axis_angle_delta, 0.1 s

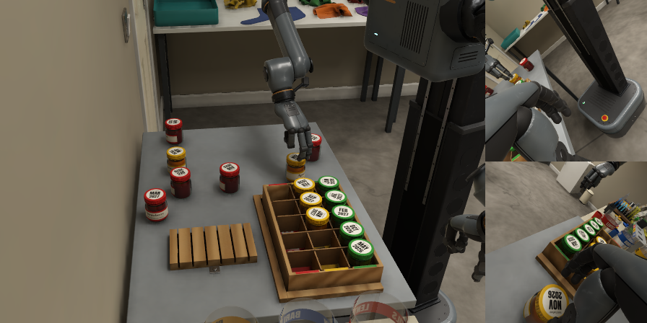R 326 -106 104, -1 0 -100, 4 100 0, 63, tips 17 7 124, 27 87 125, 6 87 125, -13 40 66. L 261 441 128, 0 0 -100, 30 95 0, 60, tips 16 -8 124, 27 -85 125, 6 -85 125, -13 -40 67. Camera 956 889 793, -36 -77 -53, -91 42 0

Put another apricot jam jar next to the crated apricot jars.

right position: 0.0 0.0 -1.1; gripper: 6.3; thumb: 0.0 0.0 0.0; index: 0.0 0.0 0.0; middle: 0.0 0.0 0.0; ring: 0.0 0.0 0.0
left position: 0.0 0.0 0.0; gripper: 6.0; thumb: 0.0 0.0 0.0; index: 0.0 0.0 0.0; middle: 0.0 0.0 0.0; ring: 0.0 0.0 0.0
